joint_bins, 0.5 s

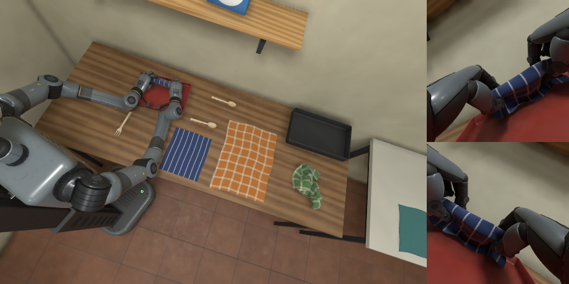R joints 31 10 -29 54 -14 11 44, 751 -19 56, 60 45 -66, 60 28 75, 6, tips 17 31 124, 24 54 125, 6 52 124, -13 41 66. L joints 47 33 -82 73 -38 -66 129, 704 91 55, 75 5 -66, -64 -21 -74, 6, tips 17 -33 123, 24 -55 125, 6 -56 125, -13 -41 65. Torso joints 705. Base. Camera 194 -523 1146, 34 10 -94, 55 -82 11

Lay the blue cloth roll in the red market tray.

117 131 129 142 125 127 128 7 128 128 128 128 128 128 128 128 128 128 128 128 125 129 128 136 125 121 124 12 128 128 128 128 128 128 128 128 128 128 128 128 128 128 128 128
